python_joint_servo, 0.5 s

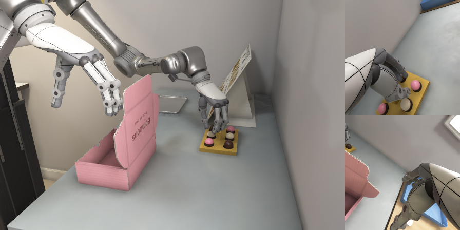R joints 16 27 -10 144 20 -116 34, 490 -277 268, 0 0 -100, 100 0 0, 104, tips 9 -10 133, 25 112 135, 7 113 135, -11 113 131. L joints 32 20 -36 90 29 -64 11, 687 91 72, 2 -2 -100, -83 55 -2, 24, tips 15 -30 134, 26 -70 136, 7 -71 136, -11 -44 71. Torso joints 833. Base. Camera 773 -688 431, -25 89 -38, 97 26 -2
right.servo_j([0.275, 0.471, -0.178, 2.520, 0.354, -2.018, 0.585])
right.gripper.move(0.104)
right.move_thumb(0.009, -0.010, 0.133)
right.move_index(0.025, 0.112, 0.135)
right.move_middle(0.007, 0.113, 0.135)
right.move_ring(-0.011, 0.113, 0.131)
left.servo_j([0.552, 0.352, -0.623, 1.563, 0.501, -1.113, 0.186])
left.gripper.move(0.024)
left.move_thumb(0.015, -0.030, 0.134)
left.move_index(0.026, -0.070, 0.136)
left.move_middle(0.007, -0.071, 0.136)
left.move_ring(-0.011, -0.044, 0.071)
torso.move(0.833)
base.move(0.000, 0.000, 0.000)

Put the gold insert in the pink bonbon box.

left.servo_j([0.534, 0.267, -0.558, 1.502, 0.217, -1.210, 0.499])
left.gripper.move(0.015)
left.move_thumb(0.016, -0.035, 0.134)
left.move_index(0.025, -0.065, 0.135)
left.move_middle(0.007, -0.066, 0.135)
